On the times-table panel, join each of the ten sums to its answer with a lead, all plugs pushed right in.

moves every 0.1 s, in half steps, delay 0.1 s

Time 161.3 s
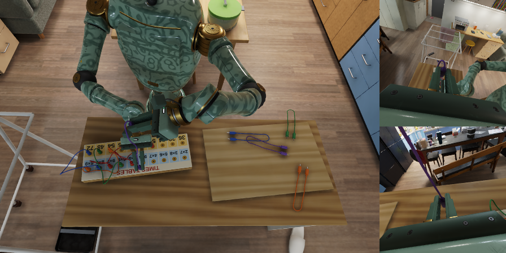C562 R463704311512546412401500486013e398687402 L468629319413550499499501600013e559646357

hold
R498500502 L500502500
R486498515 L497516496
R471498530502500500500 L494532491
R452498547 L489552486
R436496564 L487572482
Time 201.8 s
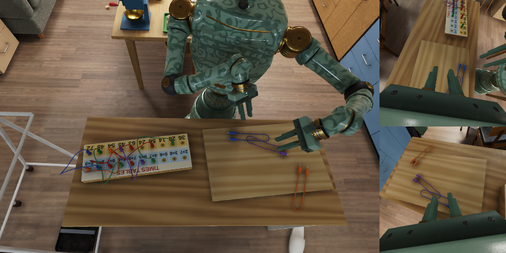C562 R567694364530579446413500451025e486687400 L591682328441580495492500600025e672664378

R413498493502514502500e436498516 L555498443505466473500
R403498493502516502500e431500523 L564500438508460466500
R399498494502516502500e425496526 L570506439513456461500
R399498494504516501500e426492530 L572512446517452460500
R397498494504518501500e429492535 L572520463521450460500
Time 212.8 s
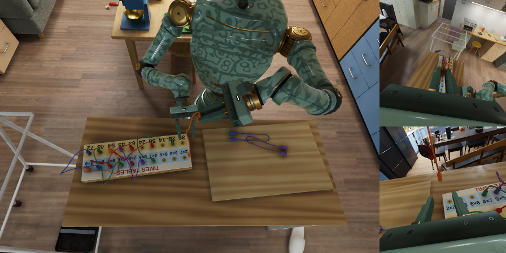C562 R507705345513547413401500486045e455710441 L513629326414550487485500599013e617642352

hold
hold
hold
hold
hold
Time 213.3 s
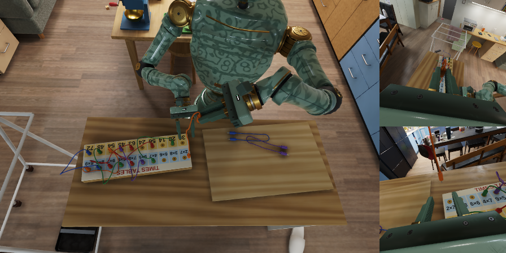C562 R507705345513547413401500486045e455710441 L513629326414550487485500599013e617642352

hold
hold
hold
hold
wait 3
L501516506
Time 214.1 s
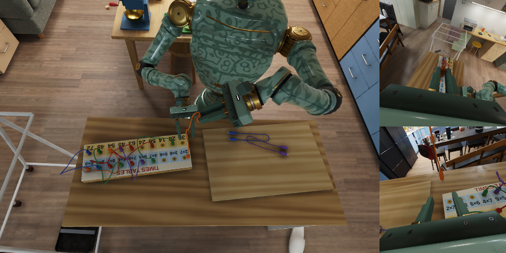C562 R507705345513547413401500486045e455710441 L513629326414550487485500599013e617642352

L498534513
L497550517
L498560521
L498564523500502500500
L498562523
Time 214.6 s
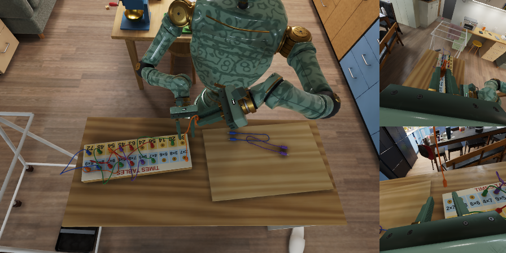C562 R507705345513547413401501486045e455710441 L512642331414550487485500599013e621651352

L499550518
L498534513
L499516506
hold
hold
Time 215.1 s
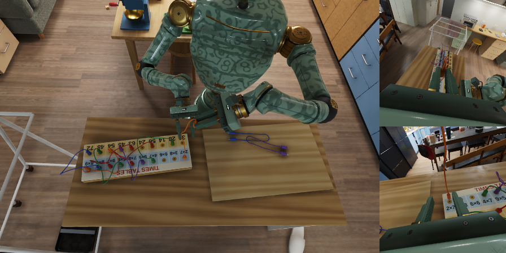C562 R507705345513547413401500486045e455710441 L512652334414550488486500599013e623656352

hold
hold
hold
L500496502
L500494502
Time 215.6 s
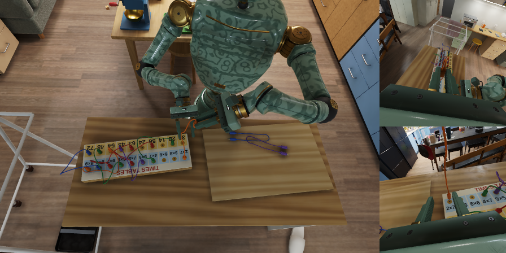C562 R507705345513547413401500486045e455710441 L512652334414550488486500599013e623656352

L500494502
L500492500
L500492500
L500490502
L500490502
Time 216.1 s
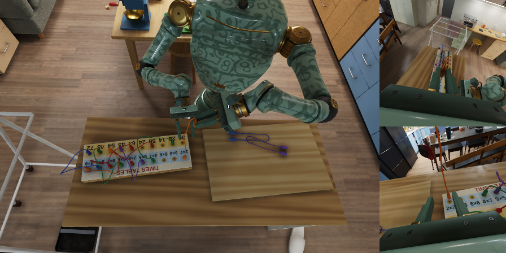C562 R507705345513547413401500486045e455710441 L512650334414550488486500599013e623655352

L500488502
L500484500
L501480496
L503472491
L502464489
